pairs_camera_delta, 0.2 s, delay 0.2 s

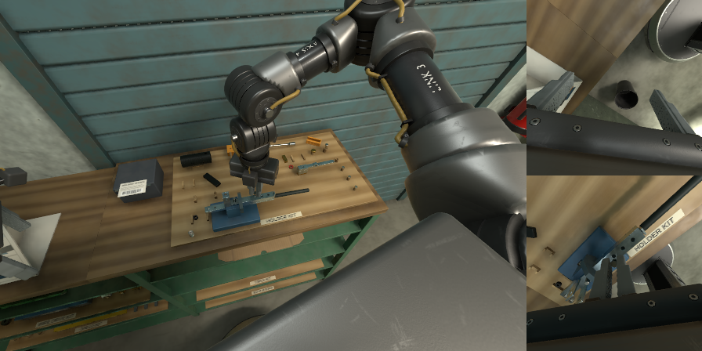R -22 43 593, 0 64 77, 96 22 -18, 9. L -460 137 411, 0 64 77, 64 58 -50, 110. Base. Head -27 50. Camera 594, 0 -64 -76

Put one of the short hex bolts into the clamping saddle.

R: position x=+1 y=+4 z=+8 rotation rx=-0.5 ry=+0.0 rz=+0.0 grip=-8 | L: position x=+0 y=+0 z=+0 | base forward=+0 left=+0 turn_left=+0.0
